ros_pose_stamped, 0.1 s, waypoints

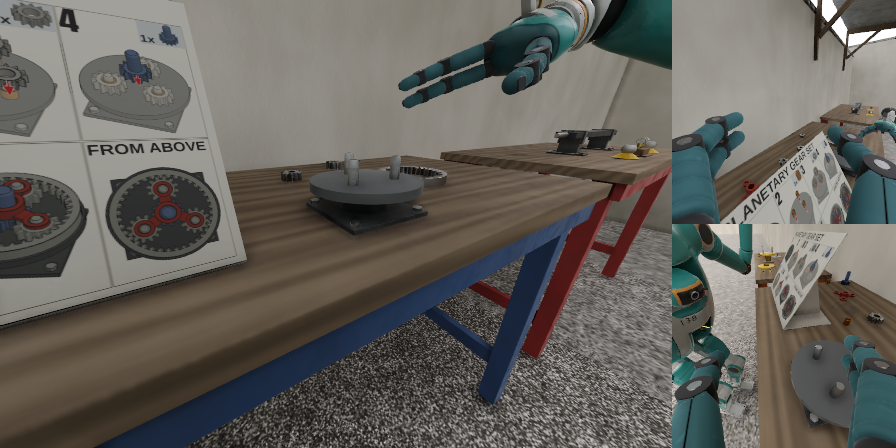R 472 -210 178, -15 90 -42, 98 18 4, 126, tips 0 -75 146, 12 74 147, -12 74 147. L 373 384 402, 85 -52 11, -51 -85 -8, 93, tips 0 58 146, 12 -52 147, -12 -52 147. Base. Camera 192 -18 140, 90 -18 -39, -20 -98 0
right_pose: {position: {x: 0.4717, y: -0.2098, z: 0.1777}, orientation: {x: -0.531, y: -0.653, z: -0.358, w: 0.404}}
right_gripper: {position: 0.1261}
right_thumb: {thumb_x: 0.0000, thumb_y: -0.0749, thumb_z: 0.1456}
right_index: {index_x: 0.0115, index_y: 0.0736, index_z: 0.1467}
right_middle: {middle_x: -0.0115, middle_y: 0.0736, middle_z: 0.1467}
left_pose: {position: {x: 0.3728, y: 0.3836, z: 0.4023}, orientation: {x: 0.633, y: -0.208, z: 0.726, w: 0.173}}
left_gripper: {position: 0.0929}
left_thumb: {thumb_x: 0.0000, thumb_y: 0.0576, thumb_z: 0.1460}
left_index: {index_x: 0.0115, index_y: -0.0524, index_z: 0.1469}
left_middle: {middle_x: -0.0115, middle_y: -0.0524, middle_z: 0.1469}
base: {forward: 0.0000, left: 0.0000, turn_left: 0.000}

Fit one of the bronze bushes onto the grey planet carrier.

right_pose: {position: {x: 0.4783, y: -0.2498, z: 0.1937}, orientation: {x: -0.574, y: -0.686, z: -0.291, w: 0.339}}
left_pose: {position: {x: 0.4284, y: 0.4252, z: 0.3701}, orientation: {x: 0.655, y: -0.196, z: 0.717, w: 0.134}}
left_gripper: {position: 0.0722}
left_thumb: {thumb_x: 0.0000, thumb_y: 0.0482, thumb_z: 0.1460}
left_index: {index_x: 0.0115, index_y: -0.0385, index_z: 0.1469}
left_middle: {middle_x: -0.0115, middle_y: -0.0385, middle_z: 0.1469}
base: {forward: -0.0004, left: 0.0003, turn_left: 0.000}
